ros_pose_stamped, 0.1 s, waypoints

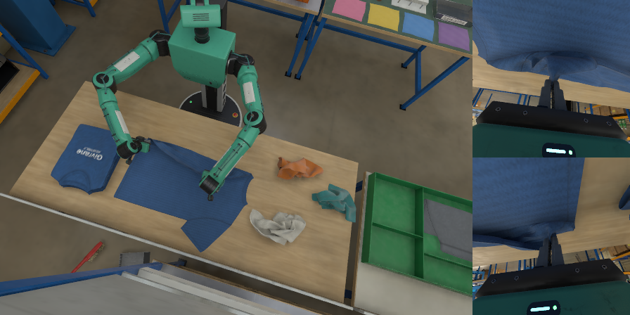R 603 -149 852, -62 0 -78, -1 -100 0, 3. L 670 285 892, -57 -1 -82, 1 -100 1, 4. Base. Camera 1056 410 2123, -38 -4 -93, -28 96 8
right_pose: {position: {x: 0.6028, y: -0.1494, z: 0.8524}, orientation: {x: -0.945, y: 0.003, z: 0.328, w: 0.000}}
right_gripper: {position: 0.0035}
left_pose: {position: {x: 0.6701, y: 0.2848, z: 0.8918}, orientation: {x: 0.954, y: 0.004, z: -0.300, w: 0.005}}
left_gripper: {position: 0.0037}
base: {forward: 0.0000, left: 0.0000, turn_left: 0.000}

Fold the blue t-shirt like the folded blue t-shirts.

right_pose: {position: {x: 0.6075, y: -0.1492, z: 0.8436}, orientation: {x: -0.941, y: 0.003, z: 0.337, w: 0.000}}
right_gripper: {position: 0.0009}
left_pose: {position: {x: 0.6846, y: 0.2847, z: 0.8607}, orientation: {x: 0.948, y: 0.001, z: -0.319, w: 0.003}}
left_gripper: {position: 0.0002}
base: {forward: 0.0000, left: 0.0003, turn_left: 0.000}
